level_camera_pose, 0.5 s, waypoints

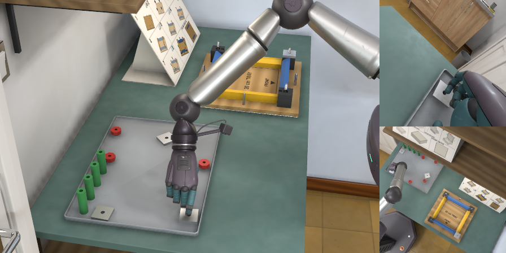R 2 937 1019, 0 100 0, -3 0 -100, 34, tips 15 13 110, 15 81 111, 6 43 74, -10 40 66, -22 39 59. Base. Camera 1755, 0 57 82, 100 0 0
R500734505500600500497500400034t500500500i500500500m500500500r500500500l500500500 B500500500

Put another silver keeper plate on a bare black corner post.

R500732497500600500497500400034t501499501
